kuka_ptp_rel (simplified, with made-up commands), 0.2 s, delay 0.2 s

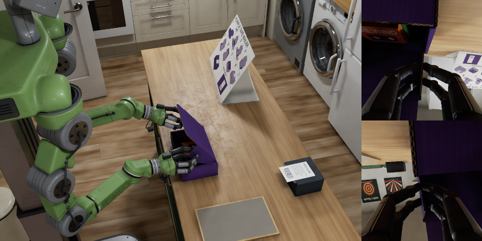R joints -38 -35 24 96 -76 -38 13, 489 -29 988, 99 10 -12, -9 99 5, 0, tips 18 -7 144, 18 6 144, -18 6 144, -18 -6 144. L joints -4 -47 39 107 12 -40 -80, 501 179 1008, 90 -10 -43, 8 100 -5, 0, tips 18 7 144, 18 -5 143, -18 -6 143, -18 6 143. Torso joints 803. Base. Camera 210 -1060 2112, 17 74 -66, 96 -27 -5

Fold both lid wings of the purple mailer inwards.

R: PTP_REL {A1 -0.25, A2 0.07, A3 -0.06, A4 -0.14, A5 -0.19, A6 -0.38, A7 0.28}
L: PTP_REL {A1 0.17, A2 -0.08, A3 -0.13, A4 -0.08, A5 0.52, A6 0.63, A7 -0.81}
